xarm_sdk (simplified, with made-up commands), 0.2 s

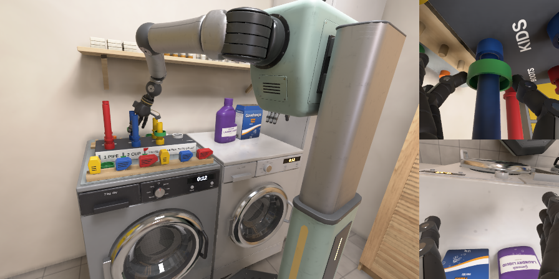R 325 -351 211, 0 0 -100, 0 100 0, 126, tips 0 -75 145, 23 74 147, 0 74 147, -23 74 147. L 724 322 133, 30 37 -88, -77 64 1, 54, tips 0 37 145, 23 -81 144, 0 -34 147, -23 -81 144. Base. Camera -304 613 409, 75 -58 -30, -59 -80 6
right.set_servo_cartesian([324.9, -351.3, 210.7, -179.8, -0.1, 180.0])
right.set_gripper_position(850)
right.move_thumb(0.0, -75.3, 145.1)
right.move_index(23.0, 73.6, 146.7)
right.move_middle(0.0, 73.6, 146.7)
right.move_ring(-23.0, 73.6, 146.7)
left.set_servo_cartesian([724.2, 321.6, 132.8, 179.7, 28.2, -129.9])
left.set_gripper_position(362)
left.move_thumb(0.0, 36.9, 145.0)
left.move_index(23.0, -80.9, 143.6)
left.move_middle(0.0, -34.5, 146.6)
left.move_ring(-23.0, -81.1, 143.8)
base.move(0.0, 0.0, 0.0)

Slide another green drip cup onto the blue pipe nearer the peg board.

right.set_servo_cartesian([325.2, -351.2, 210.8, -179.7, -0.1, 180.0])
left.set_servo_cartesian([724.5, 321.8, 132.3, 179.6, 28.3, -129.9])
left.set_gripper_position(373)
left.move_thumb(0.0, 37.5, 144.8)
left.move_index(23.0, -81.3, 143.4)
left.move_middle(0.0, -35.2, 146.5)
left.move_ring(-23.0, -80.6, 143.5)
